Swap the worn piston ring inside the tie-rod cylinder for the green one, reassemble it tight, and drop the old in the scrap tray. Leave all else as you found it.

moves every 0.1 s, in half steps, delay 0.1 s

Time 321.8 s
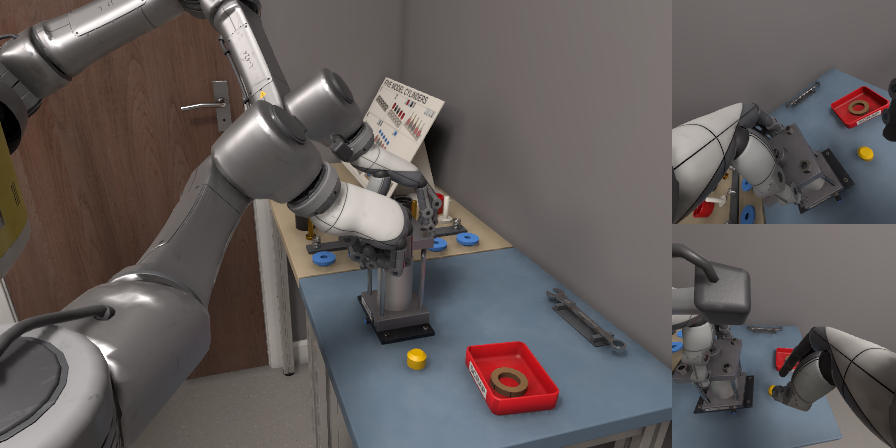C524 R510577392508590542598500481007t516534634i517567635m506547580r489544572e456547291 L520583424501600499403501477085t510499635i525396637m507399635r490398632e441489478

Lt496466498
L498500502t496466498
L498504500t496466498r500507500
L496506500t495466498
L496506502t495466498
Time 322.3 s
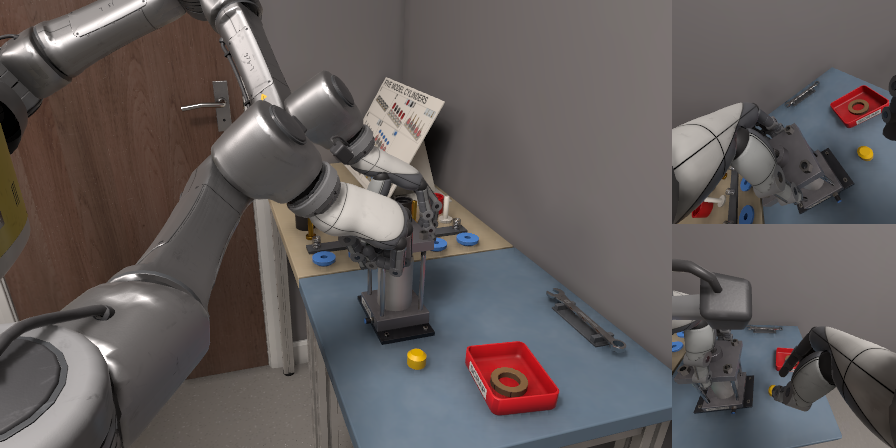C524 R510577392508590542598500481007t516534634i517567635m506547580r489544572e456547291 L520584424501600499403501477085t510499635i525396637m507399635r490399631e441490478

L496508502t495466498
L496508500t495466498
L496506500t495466498
L496506502t495466498
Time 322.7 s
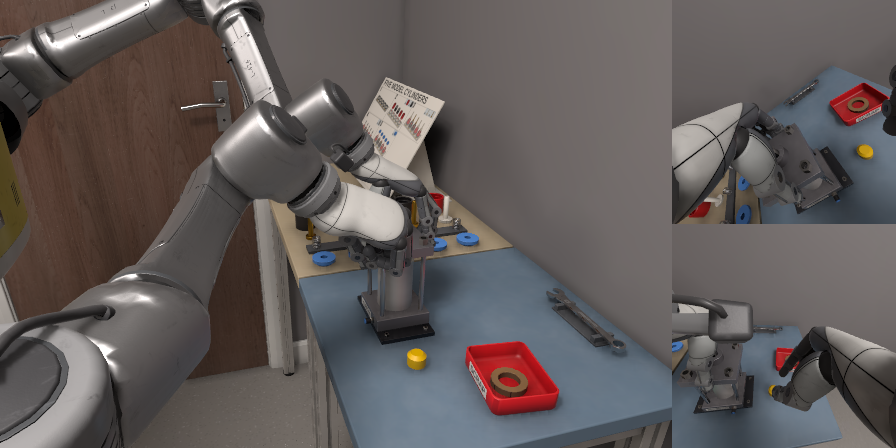C524 R510577392508590542598500481007t516534634i517567635m506547580r489544572e456547291 L520586424501600499403501477085t510499635i525396637m507399635r490399631e442492478

L496506502t495466498
L498506502t495466498
L498506500t495466498
L496506500t495466498
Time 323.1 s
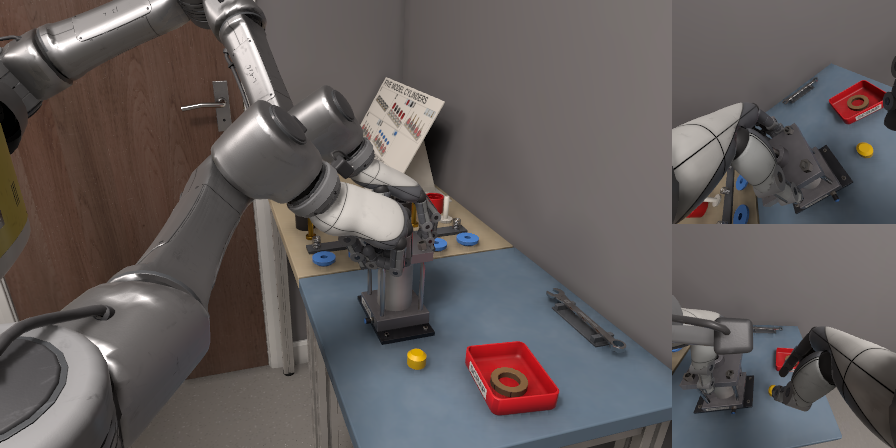C524 R510577392508590542598500481007t516534634i517567635m506547580r489544572e456547291 L520589424501600499403501477085t510499635i525396637m507399635r490399631e442493478

L496506500t495466498i500512502
L496506502t495466498
L496504502t495466498e504508494
Lt495466498i499512502r500508501e502502492
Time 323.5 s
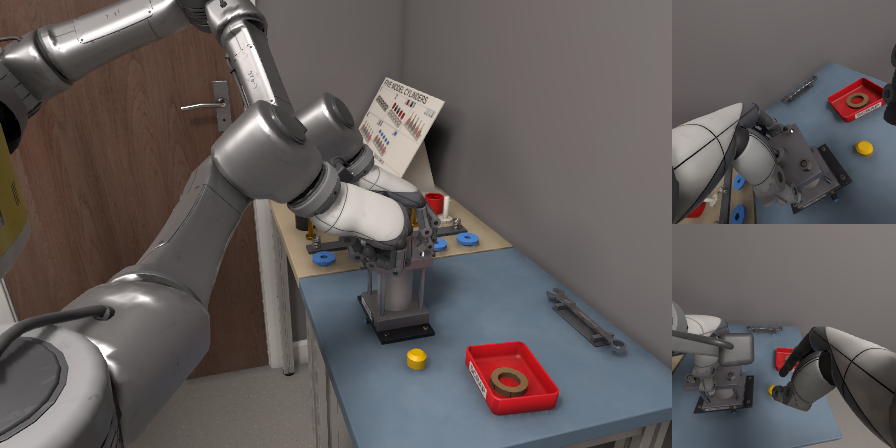C524 R510577392508590542598500481007t516534634i517567635m506547580r489544572e456547291 L520591424501600499403501477085t510499635i525396637m507399635r490399631e443495478

Lt495466498
Lt494467498
Lt495475500i500509502m500510500r500505500
Lt498492500i500503500m500504500r500502500
Lt500501500i500501500m500499500r500499500
L496500500i500501500
Lm500499500r500499500
Lt500499500m500499500r500498500
Lt500501501m500497500r500496500
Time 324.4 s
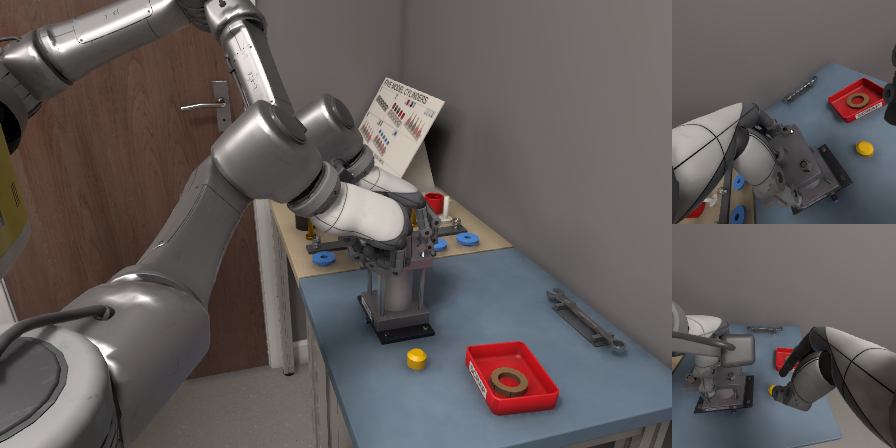C524 R510577392508590542598500481007t516534634i517567635m506547580r489544572e456547291 L521591424501600499403501476090t510502634i525395637m507397635r489397632e443495478

Lt499506500i500498500m500493500r500492500
Lt499508499i500495499m500491500r500491500
Li500492498r499494500
Lt500503499i500492497
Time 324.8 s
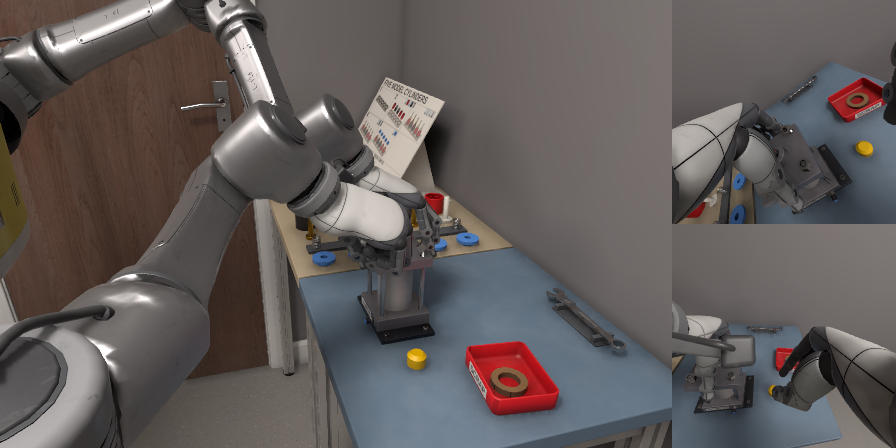C524 R510577392508590542598500481007t516534634i517567635m506547580r489544572e456547291 L520591424501600499403501477102t509509633i525393636m507389635r489388632e443495478

Li500496499
L498494504
L498474504498502500500
L500454508496504500500
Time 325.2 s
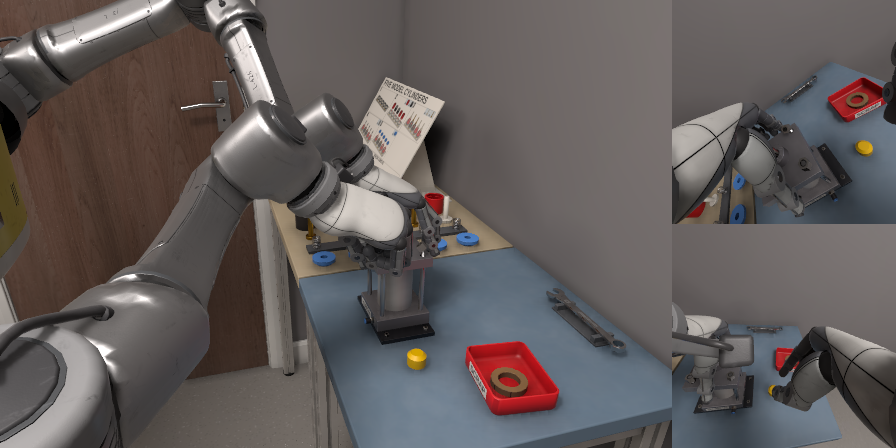C524 R510577392508590542598500481007t516534634i517567635m506547580r489544572e456547291 L520590424501600499403501477104t509510633i525388635m507388635r489387632e443495478

L505452522488512501500
L510460538480520499500
L512470547474524499500e480506579
L512478547474524499500
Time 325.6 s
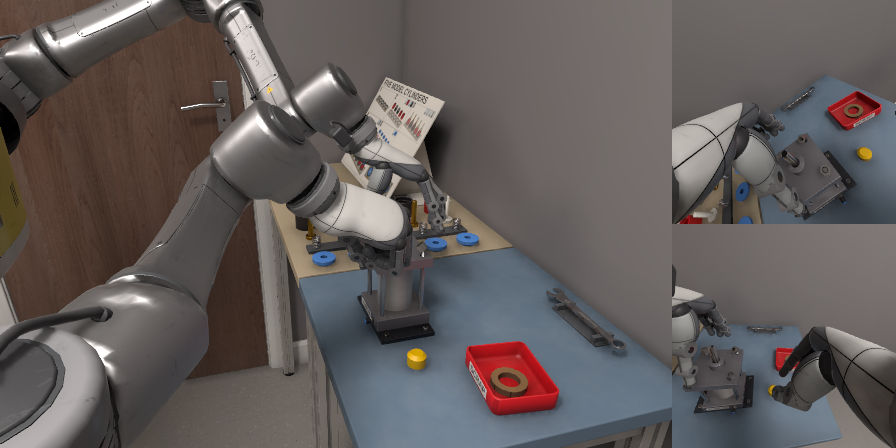C524 R510577392508590542598500481007t516534634i517567635m506547580r489544572e456547291 L522581429500599489401499488104t509510633i525387635m507388635r488387632e440491488

L514488547474524499500
L514498547474524501500
L514510547474524501500
L514516545474524499500
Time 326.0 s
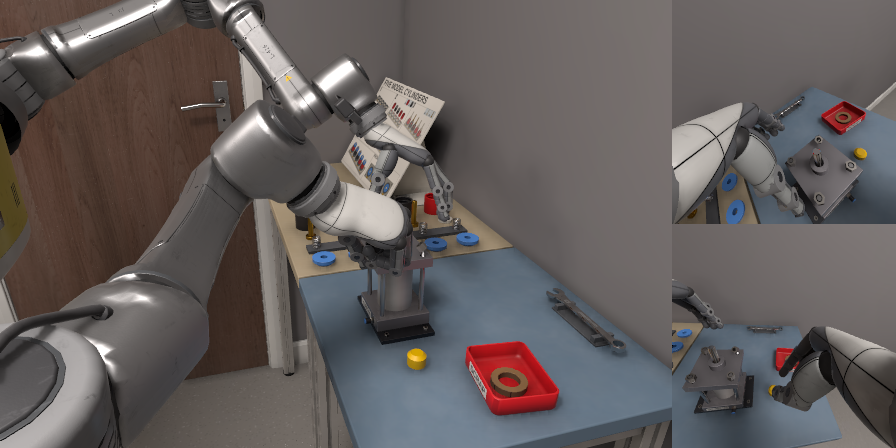C524 R510577392508590542598500481007t516534634i517567635m506547580r489544572e456547291 L526580438496595471400497506104t509510633i525387635m507388635r488387632e436494502

L512514537480518497500
L507510528486512497500e501546530
L501504514
L496500502498502500500
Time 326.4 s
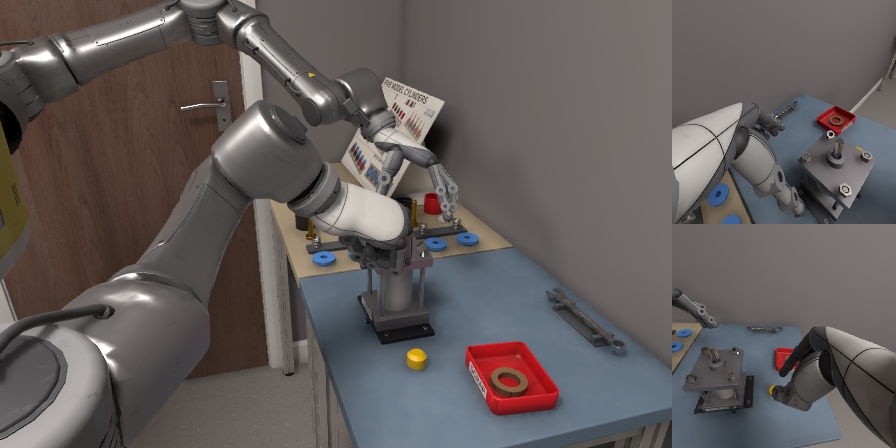C524 R510577392508590542598500481007t516534634i517567635m506547580r489544572e456547291 L529583445492591458402500519104t509510633i525387635m507388635r488387632e435503510

L496498500
hold
hold
hold
Li499500500m499507500r500501500
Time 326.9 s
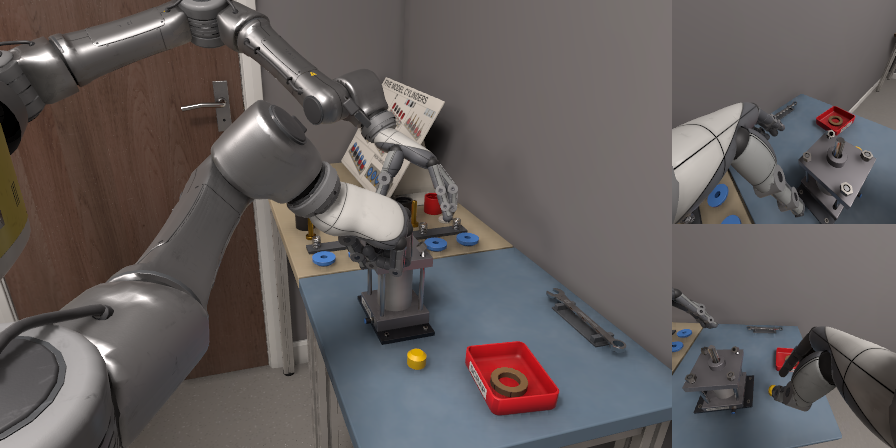C524 R510577392508590542598500481007t516534634i517567635m506547580r489544572e456547291 L528583445492591458402500519104t509510633i525387635m507388635r488387632e435504511

Li496500500m498528494r499522500
Li493501500m498554474r499551485
Li493501500m500556451r500566454
Lm502535456r501545443
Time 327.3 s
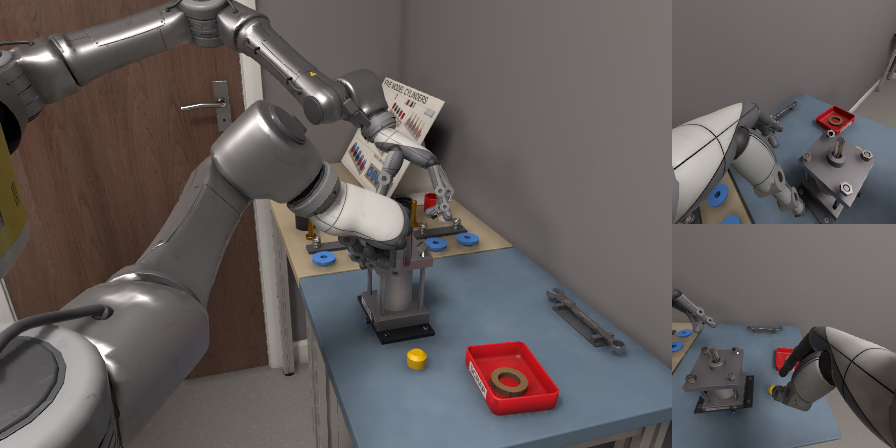C524 R510577392508590542598500481007t516534634i517567635m506547580r489544572e456547291 L528583445492591458402500519085t509510633i520388635m504430621r487425626e435504511

Lr502518459
Lm501503492r501502483
Lm500501494r501500494
R498500504 L496500498t501496501i500502501
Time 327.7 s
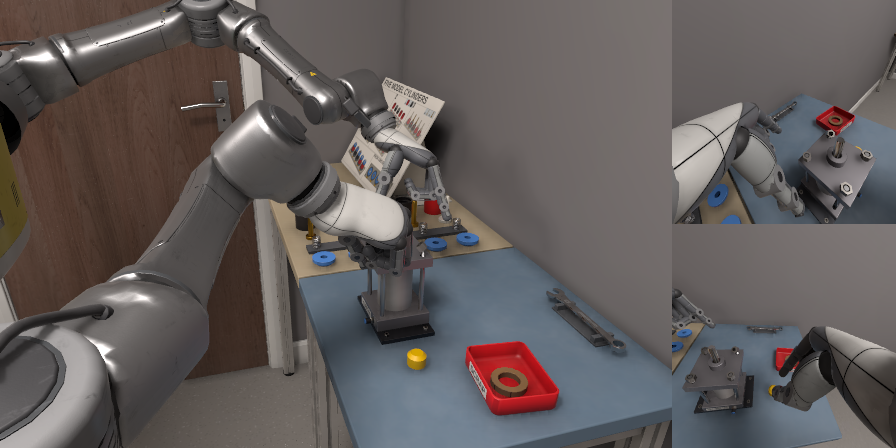C524 R510577392508590542598500481007t516534634i517567635m506547580r489544572e456547291 L528583445492591458402500519073t509510633i517388635m507453584r489457575e435504511

R501506524 L496506492t501492501i499505501
R504514546498500500500 L493512486t502489501i500508501r500500499
R509524566 L493514484t502489500i500510500
R512530576 L493512488t502490500i500510500
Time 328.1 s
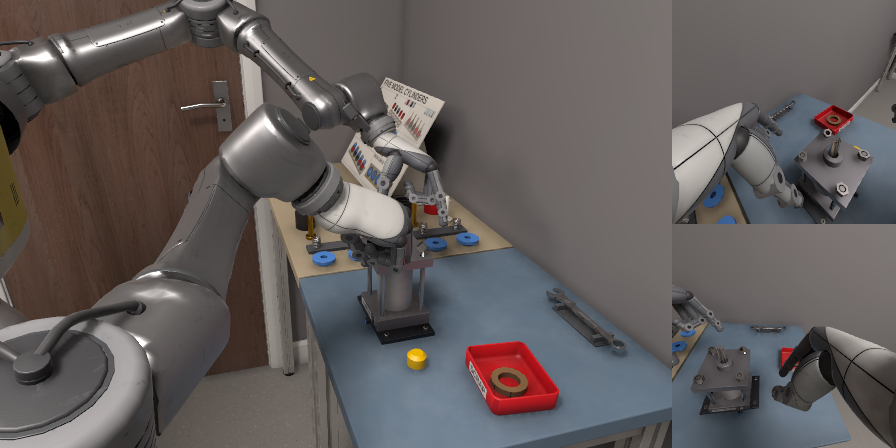C524 R511580399508591541598500481007t516534634i517567635m506547580r489544572e459549296 L528585443492591459402500519060t510501634i516395636m506453580r489457572e436504509

R507530564500500498500 L496508494t502490500i500510500
R504522542 Lt502490500i500510500
R501512520 L494498498t502489500i500511500
R498502506 Lt502490500i500511500
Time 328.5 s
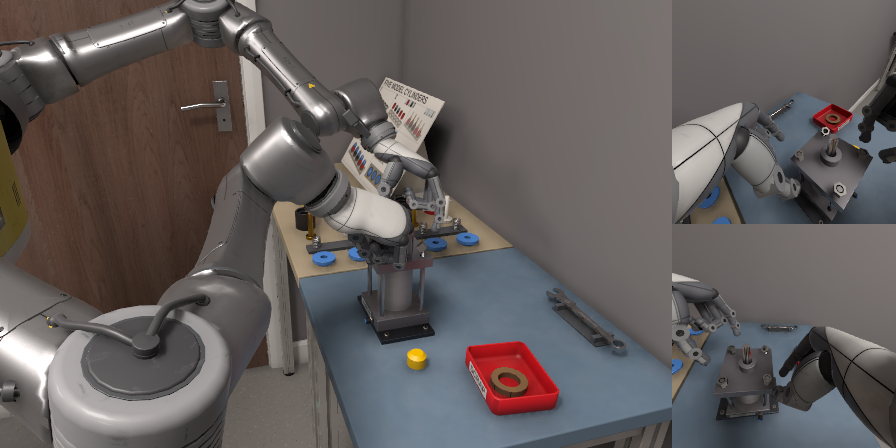C524 R514586410508591541598500481007t516534634i517567635m506547580r489544572e465556308 L528586441492591458402500519041t512488634i516409636m506453580r489457572e437503508

Lt502491500i500511500
Lt501492500i500511500
Lt501493500i500511500
Lt501493500i500511500
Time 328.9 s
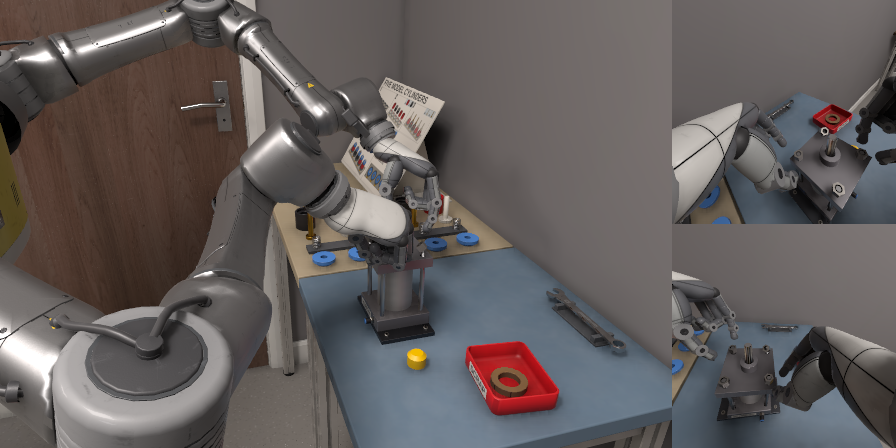C524 R514586411509591541598500481007t516534634i517567635m506547580r489544572e465557309 L528586441492591458402500519024t514477634i517422636m506453580r489457572e436503508

Lt501492500i499506499
Lt501495500i500503499
L496498498t500493498i501510497m500500499r500500499
R498498498 L496498496t500501500i500501500m500500501r500500499
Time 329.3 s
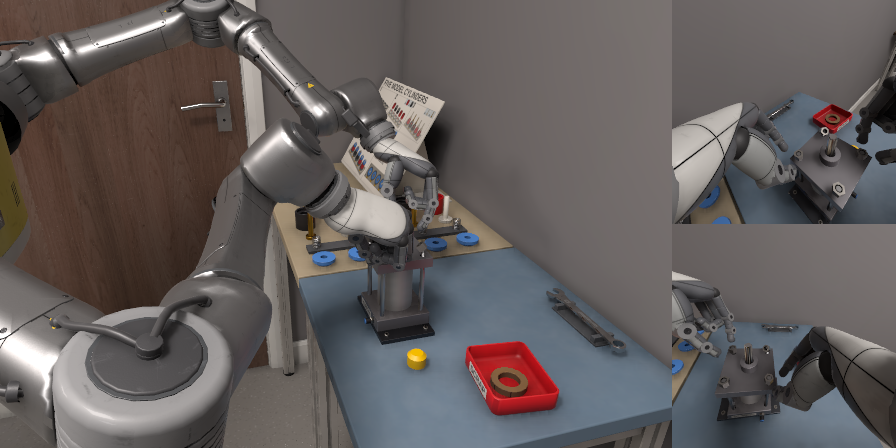C524 R514586411509591541598500481007t516534634i517567635m506547580r489544572e465557309 L528586441492591458402500519012t515470634i517430635m506453580r489457572e436503508

Lt500498501i500501501m500500501r499500500
Lt500495499i500503499m500499500r500500499
Lt502479494i503518494m500500497r500499497
Lt500499500i499499500m500499500r500500501
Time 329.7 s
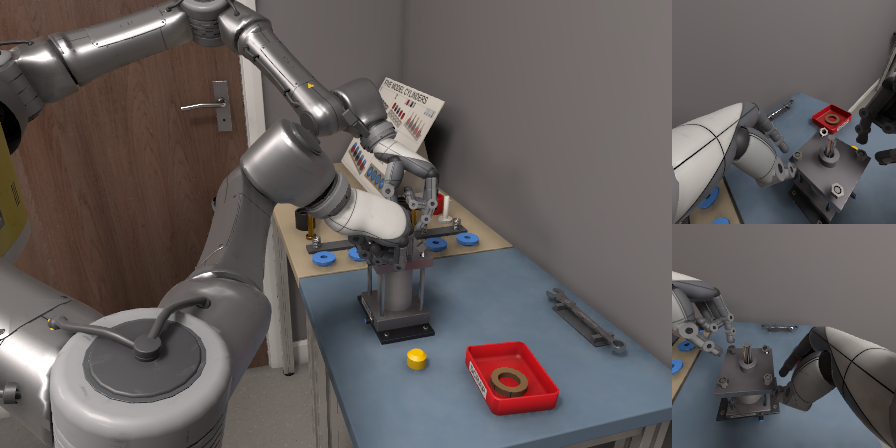C524 R514586410509591541598500481007t516534634i517567635m506547580r489544572e465557308 L528586441492591458402500519005t516465634i517435634m507453580r489457571e437503507

R504500502e504492506 L488500501t500496499i500502500m500500499r500500501
R518502501e504494506 L472500503t498510503i498490503m500500502
R520500509 L468500496e492492508
R511500525 L477498477t499506502i499494502e500510506
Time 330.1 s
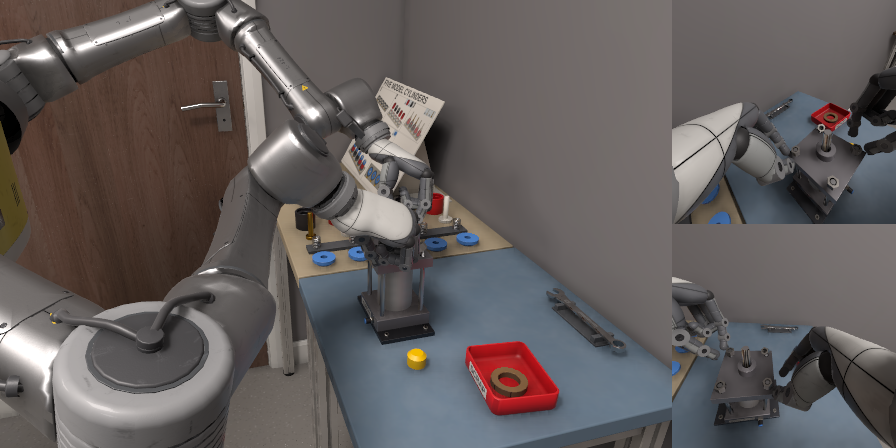C524 R517587411509591541598500481007t516534634i517567635m506547580r489544572e465556309 L525586441492591459402500519002t516463633i517437634m507453580r489457571e436501507

R506500538 L484500465
R506500544 L486502453
R492502544 L502504458i501508499e519518477
R463500528t502511499 L535502480i501505499e524524467
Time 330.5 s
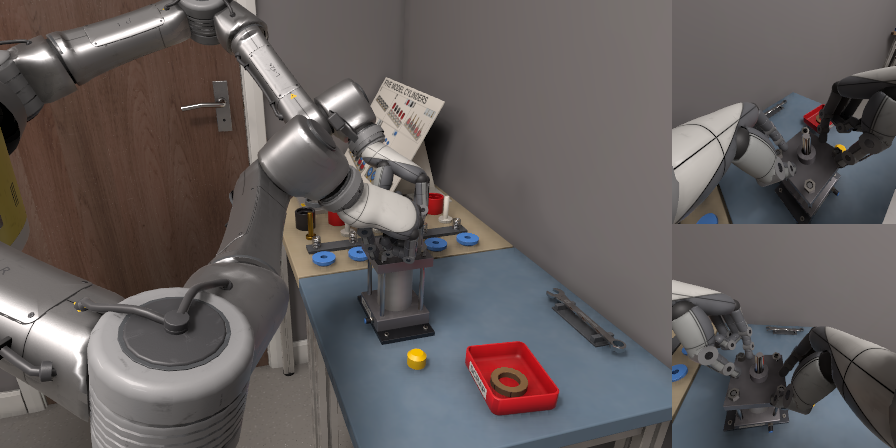C524 R518586417508591541598500481017t514525635i517567635m506547580r489544572e468556315 L523586434492591459402500519009t516467635i516430636m507453580r489457571e436502508

R454500506t502511498 L542498496
R471500481t501504499 L523498515i500500499
R484498467t500499500 L508498534i499499500
R488500459 L506500546
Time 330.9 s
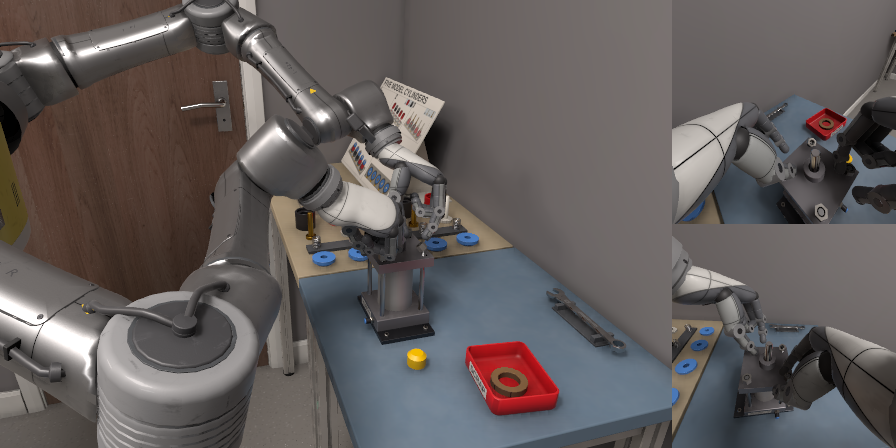C524 R511587418509590542598499481007t516536633i518572636m506547580r489544572e468558315 L529586434491590458402500519011t515470635i517433635m507453580r489457571e439506504

R504500462i499493499 L492500546t502492498
R537500476i500491498 L463500526t502490498
R546498498i500497499e506488506 L452498506t501496499e483466511
R525496521i499500500 L465498480t500500501e498480492
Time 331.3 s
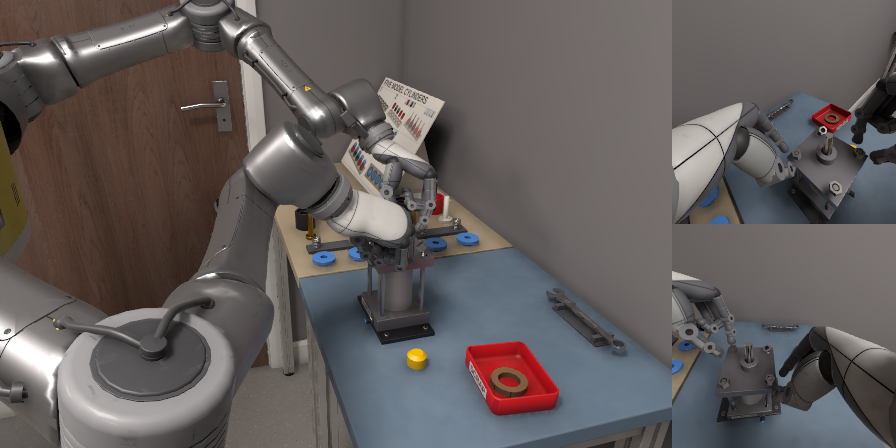C524 R516587411508591541598500481007t516534634i517567635m506547580r489544572e465557309 L526586441492591458402500519007t516465634i516432636m507453580r489457571e436506510

R508496534 L480498465t500501501e509498484
R506498544i500501501 L484502455t500501500i501503499
R494500538t502510499 L502504462i501509498
R463500526t502512498 L535502478i501507499
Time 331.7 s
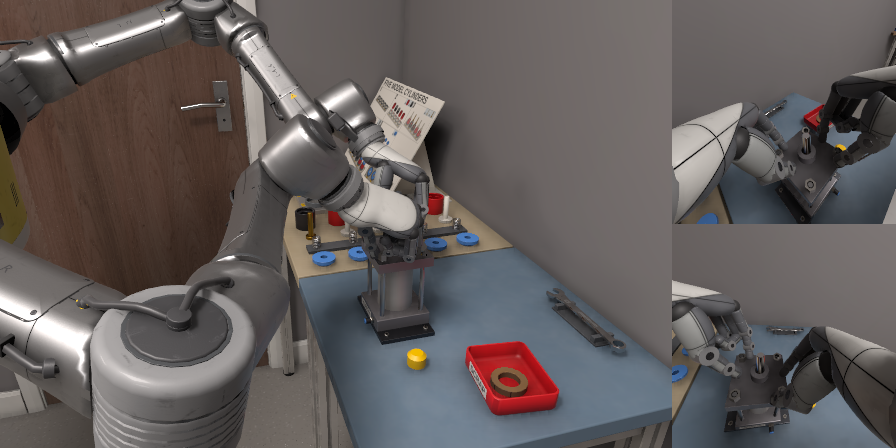C524 R518586418508591541598500481017t514524635i517568636m506547580r489544572e468556315 L523586434492591459402500519008t516466634i516430636m507453580r489457571e436503508

R452502506t502513498 L544498494i500502500
R469500482t501504499 L523498517i500499500
R484500467t500499500 L508498536
R488500461t500496501i499498499 L506498548
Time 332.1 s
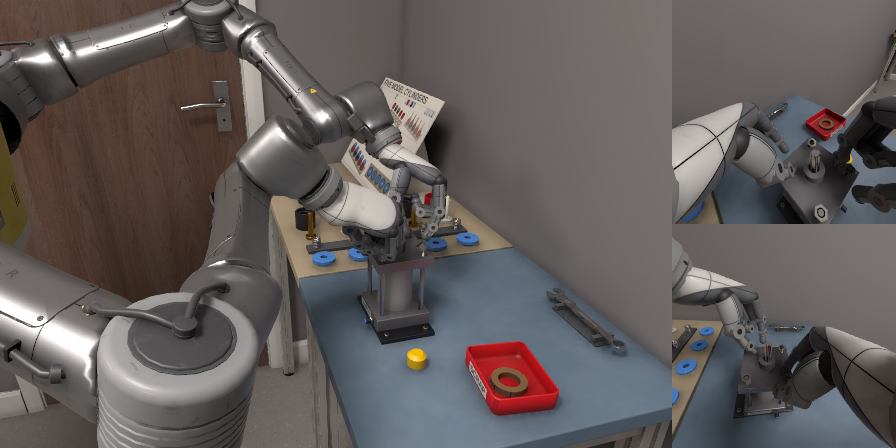C524 R511586417509590542598499481006t516537634i517572637m506547580r489544572e468558315 L529586433491590458402500520010t515469635i517433635m507453580r489457571e439505503

R502502466i499492498 L492500546e489508527
R537500480i500492497e495486484 L463500530t502490499e481474519
R546498498i500498499 L450498504e483466511
R525496519i500501500 L465496480t500499500e496496506
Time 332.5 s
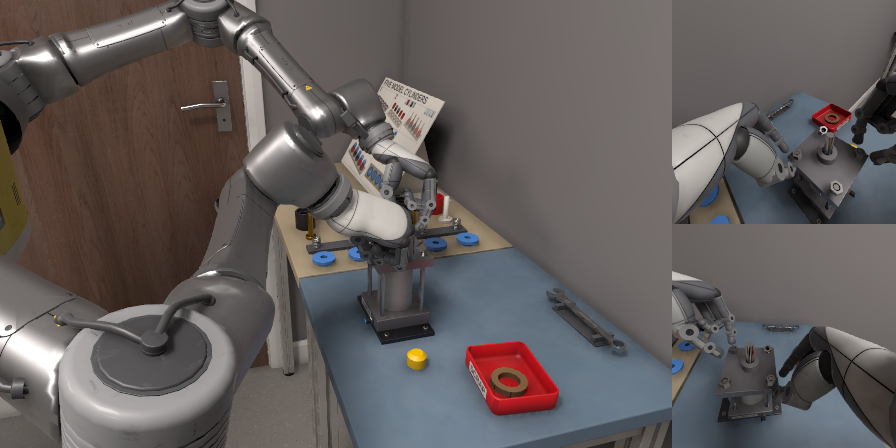C524 R516587411508591541598500481007t516533635i517566635m506547580r489544572e465557309 L526586441492591458402500519007t516466634i517432635m507453580r489457571e436503508

R508498534 L480500465t500501500e506520502
R506498544t501504499 L484502455
R492500538t502511498 L502504462i501509499
R463500526t502513498 L535500478i501507499
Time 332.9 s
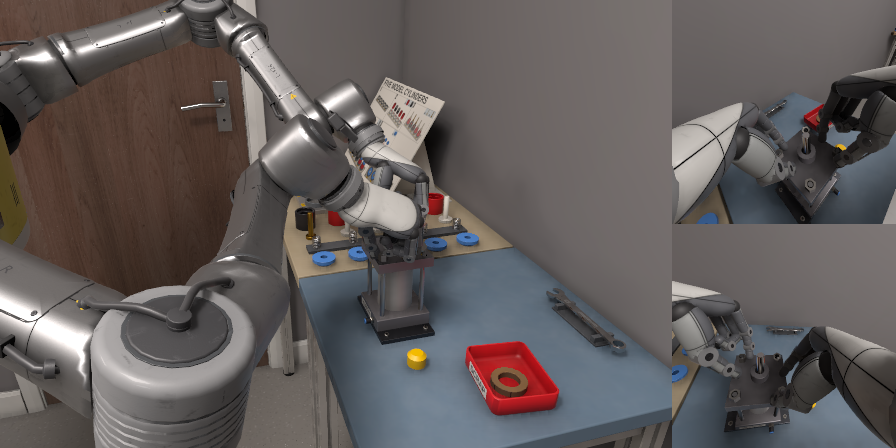C524 R518586418508591541598500481017t514524636i517567635m506547580r489544572e468556315 L523586434492591459402500519009t516466634i517430635m507453580r489457571e436503509

R454502506t502513497 L544500494i500502500
R469500482t501503499 L523498517
R482498467t500498500 L506498536i499499500
R488500461t499496501 L504498546
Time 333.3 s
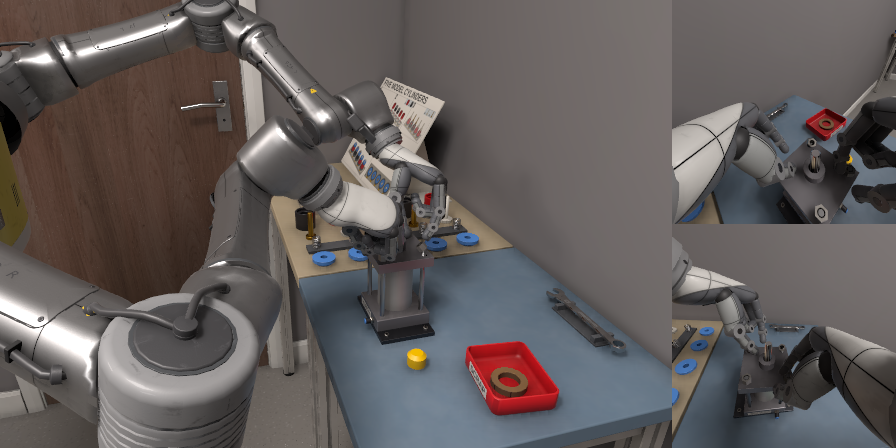C524 R511586417509590542598499481007t516537633i517573636m506547580r489544572e468558316 L529586433491590458402500520009t515468635i517433635m507453580r489457571e439505503

R504500466i499492499e488488469 L492500548i500499500e489508527
R537500480i500492499 L464502534t502490498e481476521
R546498498i500498500 L452498506t501496499e485470513
R525496519 L465496478t500499500e496498506
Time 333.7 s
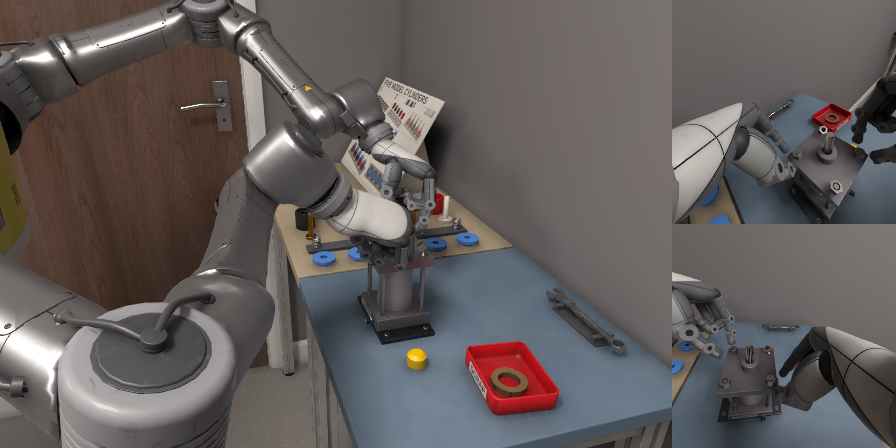C524 R516587411508591541598500481007t516534634i517567635m506547580r489544572e466556309 L526586441492591458402500519007t516466634i517433635m507453580r489457571e436503508

R508496534i500501500 L480498465e506520502
R506498544i500501500 L484502455
R492500540t502510499 L502506460i501509499
R463500526t502512498 L535504478i500507499
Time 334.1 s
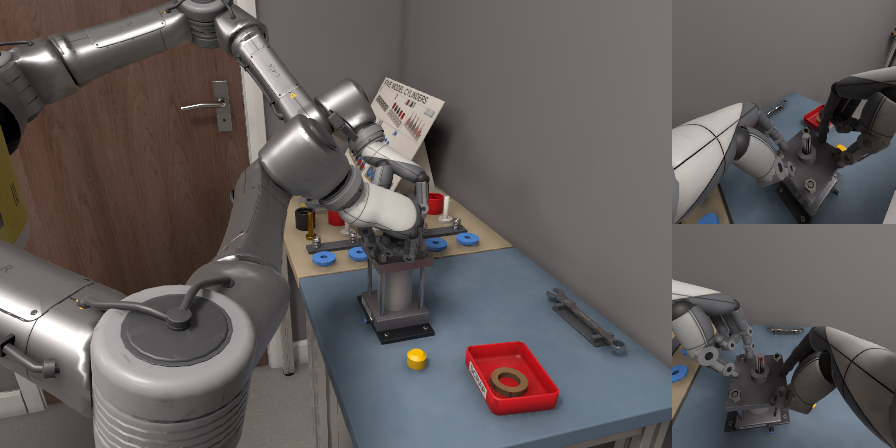C524 R518586418508591541598500481017t514524635i517567635m506547580r489544572e468556315 L523586434492591459402500519008t516466634i517430636m507453580r489457571e436504509

R454502504t502513498 L544498496i500502500
R469500480t501504499 L523498517i500499500
R482500467t500499500 L506498534
R488500461t500496500i499498499 L506498546
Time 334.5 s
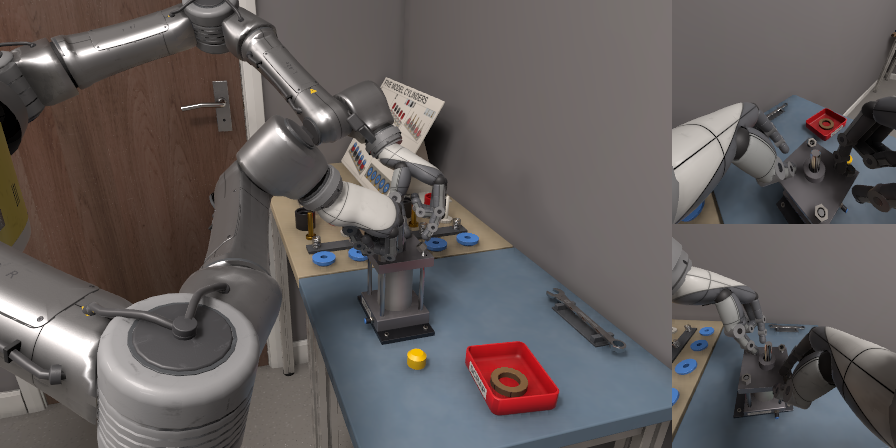C524 R511586417509590542598499481006t516537634i518572637m506547580r489544572e468558315 L529586433491590458402500520008t515468635i517433635m507453580r489457571e439506504

R504500466t499497501i499492498 L495500550e489508527
R537500480i500493498 L464500534t502490498e481476523
R546498498i500498500 L450500506e484464509
R525496519i500500501 L465498480t500499500e498480492
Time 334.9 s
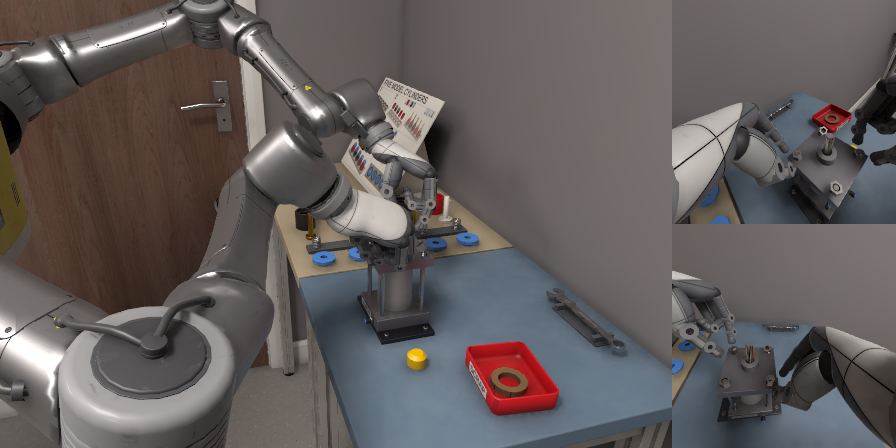C524 R516587411508591541598500481007t516534634i517567635m506547580r489544572e465557309 L526586441492591458402500519007t516466634i517433635m507453580r489457571e436504509

R508496534i500501501 L480498465t500501500
R506498544t501504499 L484500455
R494500538t502510498e516502535 L500506462i501507499e519516477
R463500526t502512498 L535504476i501506499e526524463
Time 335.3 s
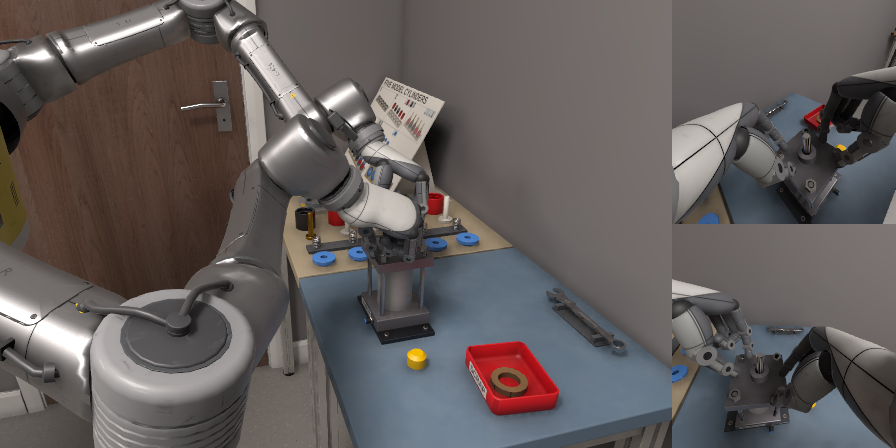C524 R518586418508591541598500481017t514525636i517567636m506547580r489544572e468557315 L523586434492591459402500519009t516467634i517430636m507453580r489457571e436502508

R454502506t502512497 L544500494i500502499
R469500482t501504499 L523498517i499500500
R482500467t500499500i499500499 L506498536i499499500
R486500461t499496501 L504498546
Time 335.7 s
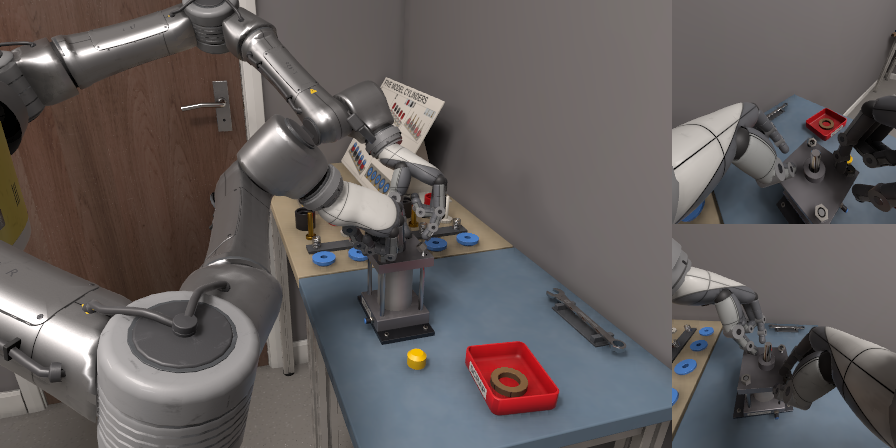C524 R511586417509590542598499481007t516537633i517572637m506547580r489544572e468558315 L529586433491590458402500520008t516467634i517433635m507453580r489457571e439506504

R489502471i499492498 L508502548
R496502490i500494499 L505510530t501496500
Ri500499500
Lt500499500
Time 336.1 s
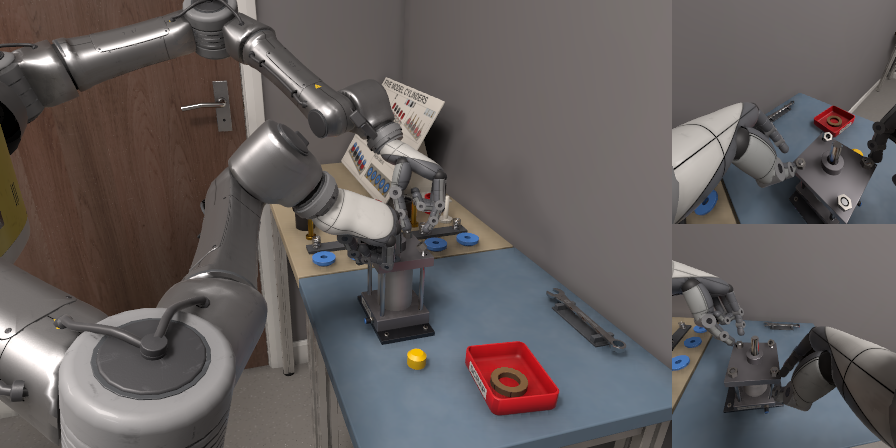C524 R510587412509591541598499481007t516534634i517567635m506547580r489544572e465558310 L531587440492590458402500519007t516466634i517433635m507453580r489457571e438509508

hold
Lt500501500
R502498500 L492498500
R526498497 L470500505
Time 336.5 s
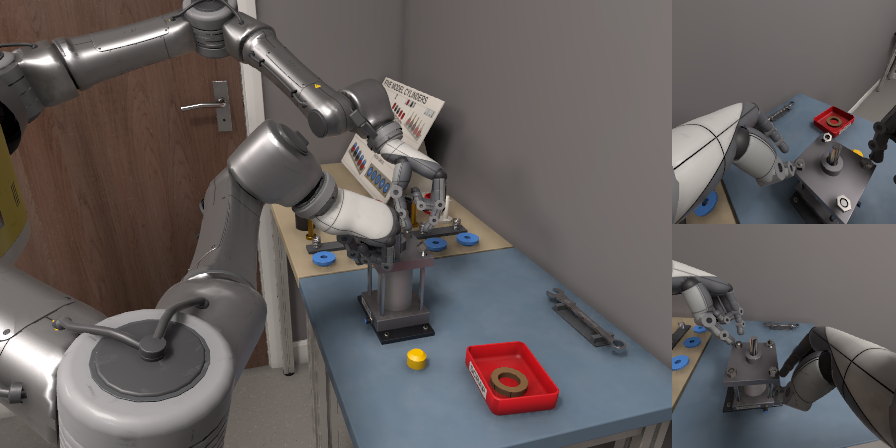C524 R510587412509591541598499481008t516533634i517567635m506547580r489544572e465558309 L531586440492591458402500519007t516466634i517433635m507453580r489457571e438508508

R548496494 L446500507e483462511
R536496508 L453498490e490468499
R513496527 L475498471e505494488
R506500538 L486502459e511508485
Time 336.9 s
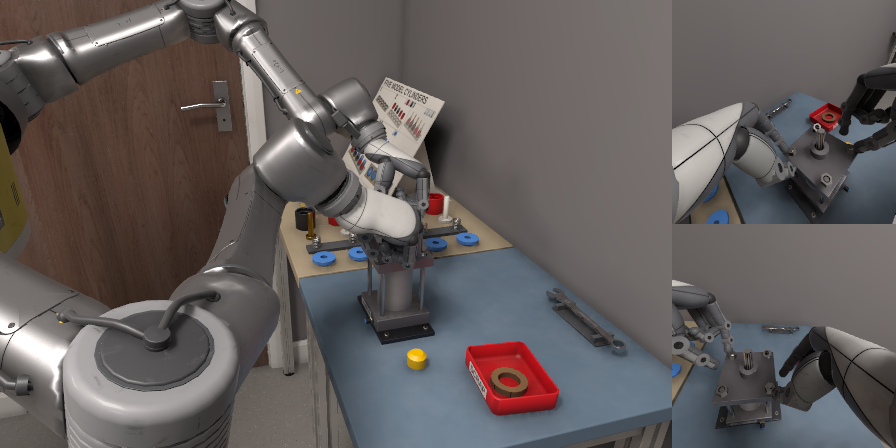C524 R517586412508591541598500481010t515531634i517567635m506547580r489544572e466557310 L524586440493591459402501519009t516466634i516430636m507453580r489457571e435502509

R502500544t501505499 L490508454e515512479
R480500533t502510499 L519512473i500502500e524506457
R453500518t502511498 L545502486i500501500e527510449
R460502492 L536500504e517520477
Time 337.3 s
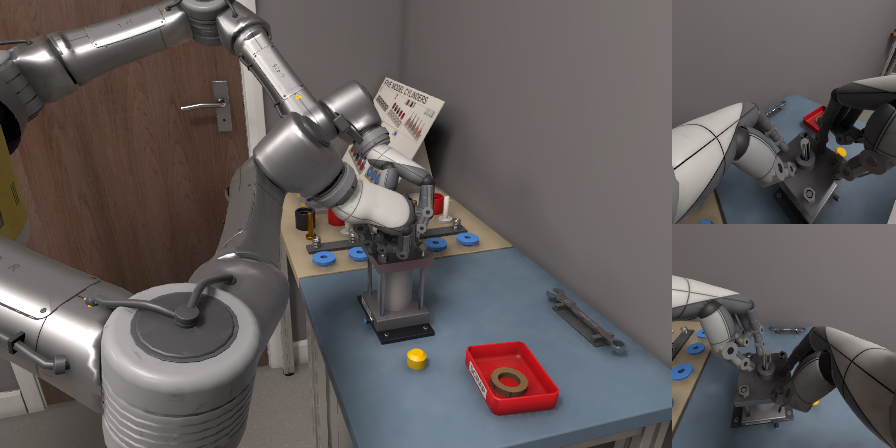C524 R515586419508591541598500481009t516532634i517567635m506547580r489544572e469557317 L526586433492591458402500519008t516467634i516433635m507453580r489457571e438502505

R479500471t500501500 L513500525e503526512
R486498463t500498501 L504500540e497524524
R492500460 L506500550t500499500
R519500473i500490498 L508502550
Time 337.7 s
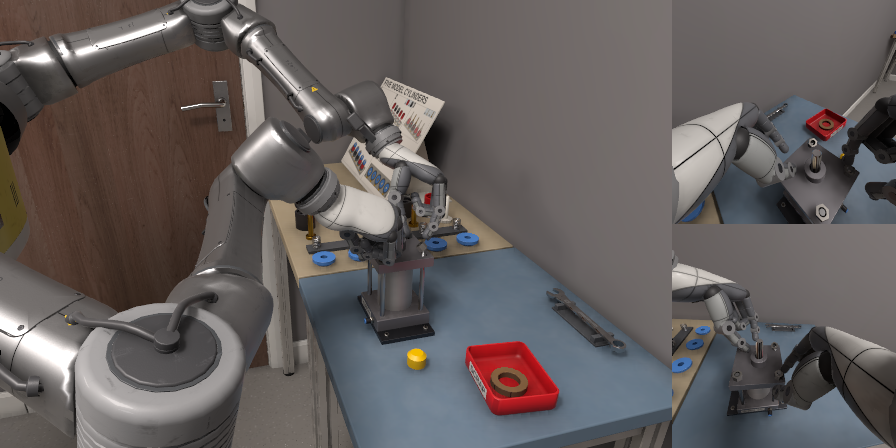C524 R510586413509590542598499480009t516535634i516572636m506547580r489544572e467558312 L530586434492590457402500520009t515468635i517433635m507453580r489457571e439505503

R548500494i500497500e500488492
R543502514i500499500 Lt500498500
R517496525i500501500 Lt500499500
R504496534
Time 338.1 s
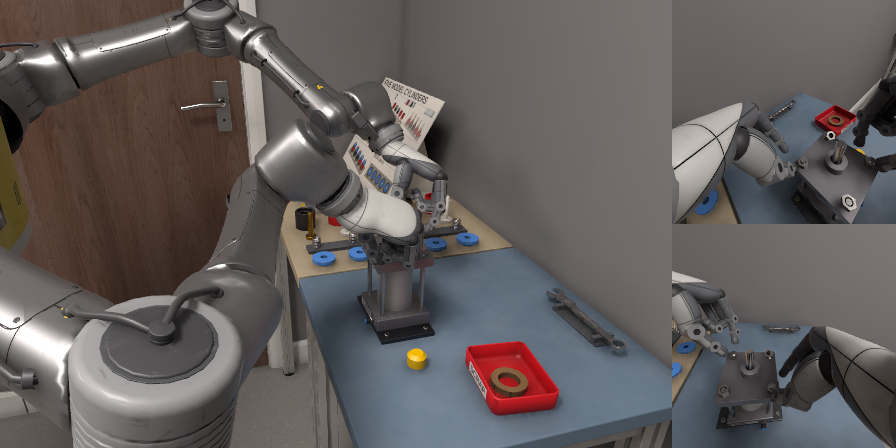C524 R517587413508591541598500481013t515528635i517567635m506547580r489544572e466556310 L531587441492590458402500519007t516466634i517433635m507453580r489457571e438508507

R502498544t502508498 L494496500t500501500
R478500539t502512497
R453500520t502513497
R458500492t502510498e496502490
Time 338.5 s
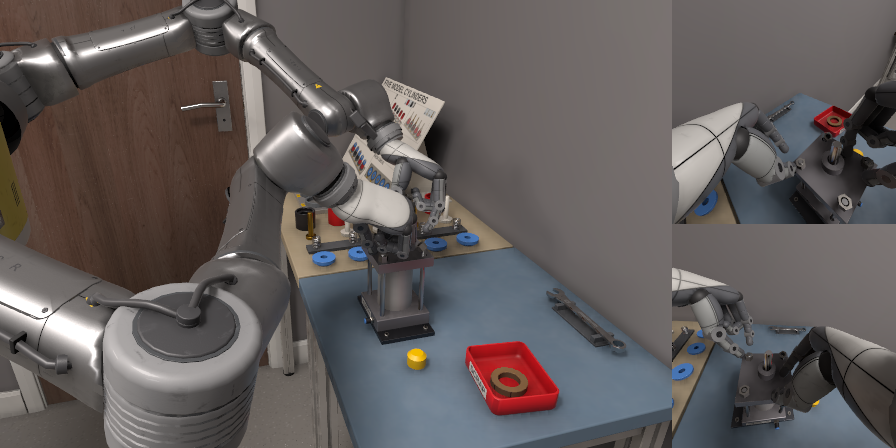C524 R515587420508591541598500481008t516533634i517567635m506547580r489544572e469557317 L531587440492591458402500519007t516466634i517433635m507453580r489457571e438507507

R477498471t500500501
R488498461t499497501
R488500459i499495499
R487500471i499490498
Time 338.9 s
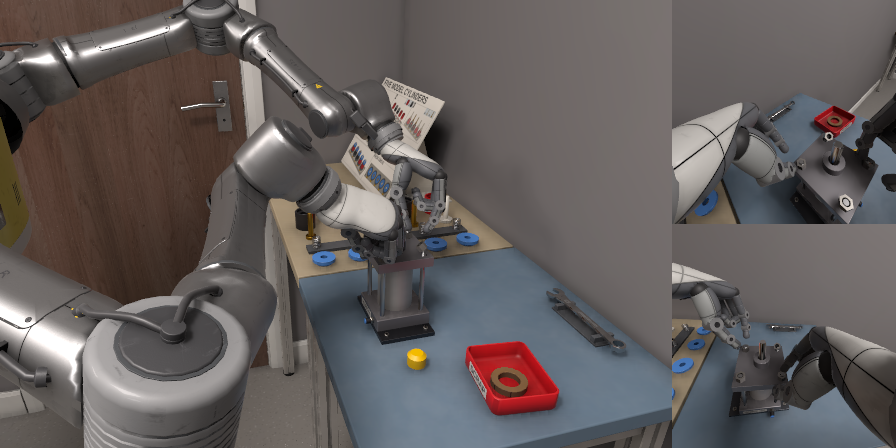C524 R511586414509591541598499481009t516535634i517575637m506547580r489544572e467557313 L531587440492591458402500519008t516467634i517433635m507453580r489457571e438507507

Rt500499500i500493499
Ri500499500
hold
hold
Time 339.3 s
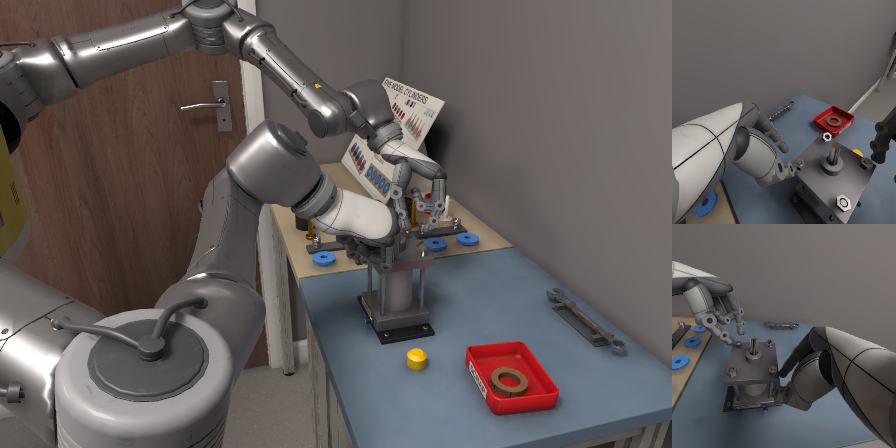C524 R509587412509591541598499481007t516534634i517566635m506547580r489544572e465557309 L531587440492591458402500519008t516467634i517433635m507453580r489457571e438507507

hold
R498498500500508500500
R500498500500516500500
R502498500500524500500
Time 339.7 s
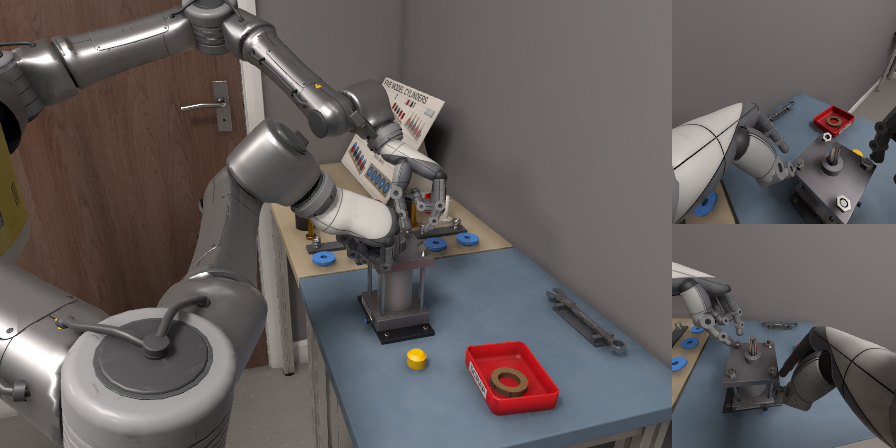C524 R510587412510591541597500477007t516534634i517567635m506547580r489544572e465558310 L531586440492591458402500519008t516467634i517433635m507453580r489457571e438507507

R502498502500530500500
R500498502498534500500
R500498502498534500500e516506543
R500500502498528498500
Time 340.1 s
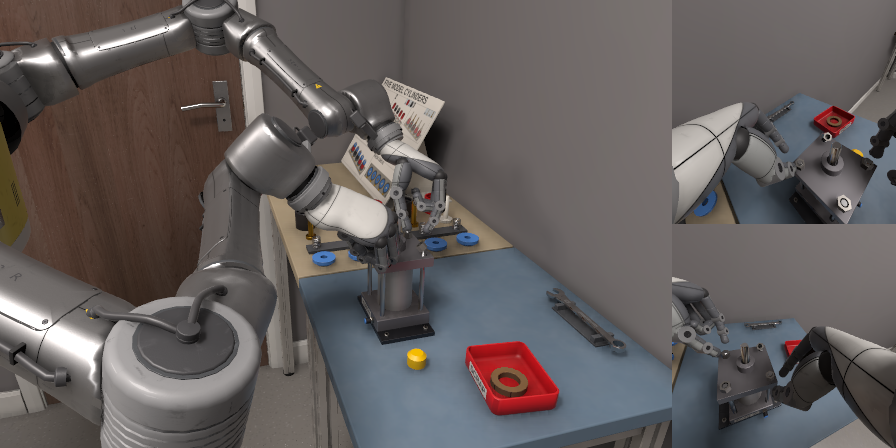C524 R511587411519591538590500456007t516534634i517567635m506547580r489544572e468560317 L531587440492591458402500519008t516467634i517433635m507453580r489457571e438507507

R502498500498518498500
R512498493500510500500
R522498491
R522498507
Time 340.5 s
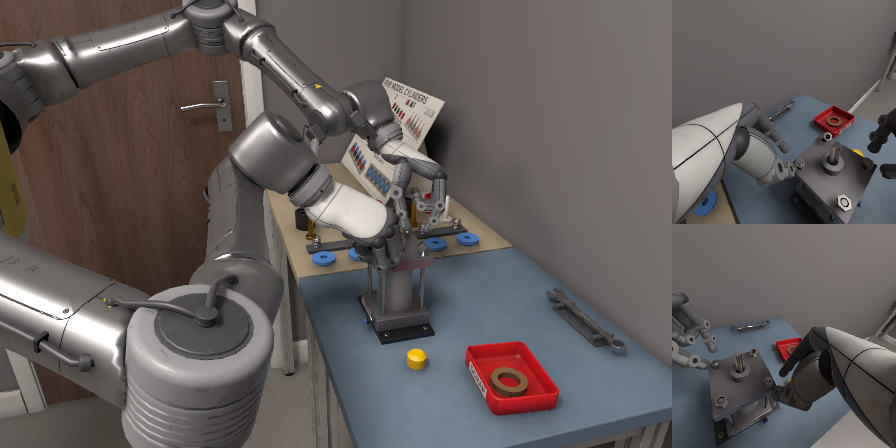C524 R513587411523591535584500445007t516534634i517567635m506547580r489544572e470561321 L531586440492591458402500519008t516467634i517433635m507453580r489457571e438507507

R519498525
R520498533
R520500541
R496500544t502511499e510502540
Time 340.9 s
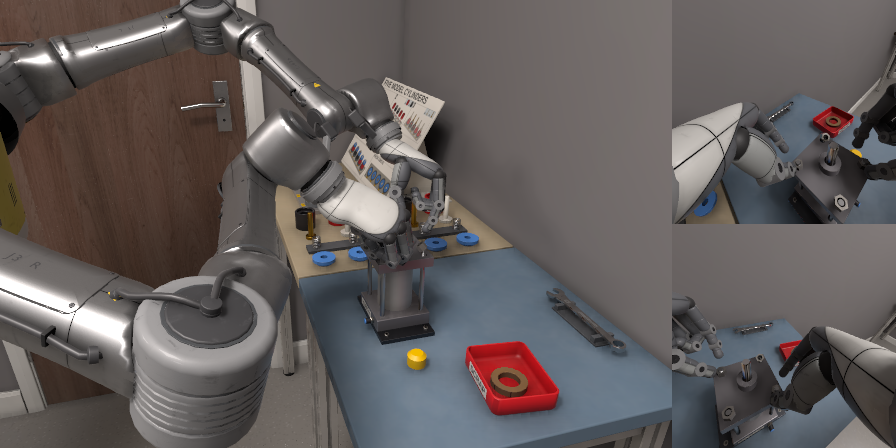C524 R517586415523591535584500446017t514524635i517567635m506547580r489544572e471560325 L530586439492591459402500519008t516467634i517433635m507453580r489457571e438507507

R464504536t502510499e506508534
R456500508t501504500e500508508
R465500480e495504482
R472500465t500499500
